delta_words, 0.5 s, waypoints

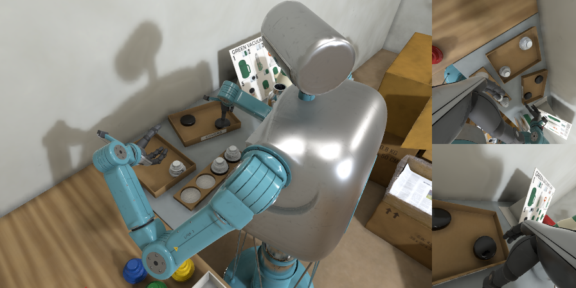R 37 850 1055, -10 99 0, 30 3 95, 87, tips 16 -4 124, 21 98 126, 4 98 125. L -187 661 699, 51 0 86, 1 -100 0, 86, tips 15 4 124, 21 -97 125, 4 -97 126. Base. Camera 1796, -1 70 72, 100 1 0

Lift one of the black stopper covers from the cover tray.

R left 4 down 16 away 31 tipaway 1 cw 7 tipright 3 close 1t500500500i500501500m500500500 L right 0t500500500i500500500m500499500 B500500500
